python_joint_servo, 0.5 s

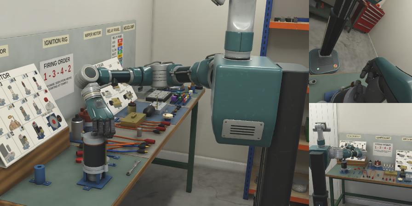R joints 70 47 -71 93 114 -94 -87, 459 -133 178, -1 0 -100, -69 73 0, 6, tips 17 32 107, 18 63 108, 6 44 74, -10 40 66, -21 40 59. Torso joints 787. Base. Camera 158 1017 656, 11 -95 -28, -99 -13 4
arm.servo_j([1.227, 0.817, -1.236, 1.625, 1.989, -1.646, -1.512])
arm.gripper.move(0.006)
arm.move_thumb(0.017, 0.032, 0.107)
arm.move_index(0.018, 0.063, 0.108)
arm.move_middle(0.006, 0.044, 0.074)
arm.move_ring(-0.010, 0.040, 0.066)
arm.move_little(-0.021, 0.040, 0.059)
torso.move(0.787)
base.move(0.000, 0.000, 0.000)

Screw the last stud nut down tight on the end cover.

arm.servo_j([1.228, 0.816, -1.237, 1.628, 1.986, -1.644, -1.510])
arm.gripper.move(0.002)
arm.move_thumb(0.017, 0.031, 0.106)
arm.move_index(0.018, 0.056, 0.107)
